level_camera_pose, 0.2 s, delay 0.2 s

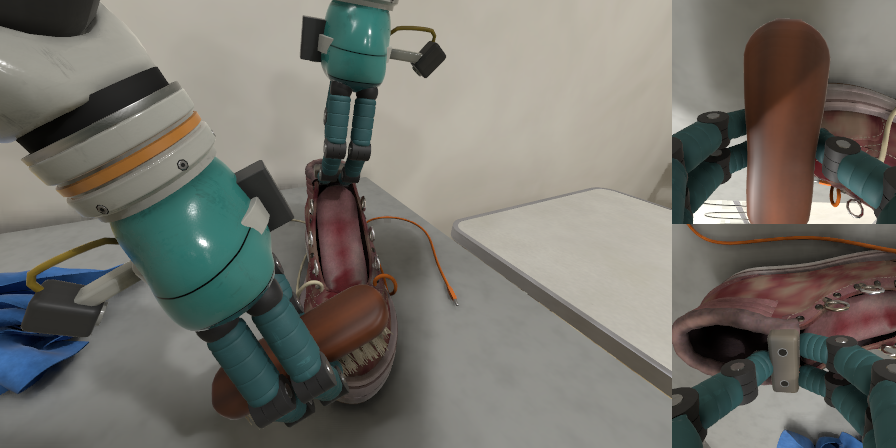R -2 110 318, -15 98 12, 15 14 -98, 12, tips 0 -14 145, 12 15 146, -12 14 146. L -22 183 138, 37 92 12, -32 1 95, 27, tips 0 22 144, 12 -22 146, -12 -22 145. Base. Head -12 30. Camera 1059, 0 50 86, 100 0 0
R499528329485598512515514402012t500500500i500500500m500500500 L494546284537592512468501595027t500500500i500500500m500500500 B500500500 E500500

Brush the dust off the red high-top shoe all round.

R499528329485598512515515402000t500531482i500475488m500475488 L494548283544589514468501595012t500470486i500526489m500526489
